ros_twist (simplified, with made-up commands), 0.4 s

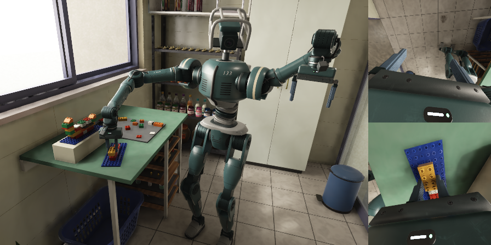R 544 -364 61, -1 0 -100, 63 -78 0, 30. L 333 480 450, 0 0 -100, 0 -100 0, 110. Base. Camera 1275 559 679, -78 -51 -37, -56 83 4

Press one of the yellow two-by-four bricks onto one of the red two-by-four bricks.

right_twist: {linear: {x: 0.005, y: 0.004, z: -0.009}, angular: {x: 0.01, y: -0.01, z: -0.01}}
right_gripper: {position: 0.020}
left_twist: {linear: {x: 0.000, y: 0.000, z: 0.000}, angular: {x: 0.00, y: 0.00, z: 0.00}}
left_gripper: {position: 0.110}
cmd_vel: {linear: {x: 0.000, y: 0.000}, angular: {z: 0.000}}
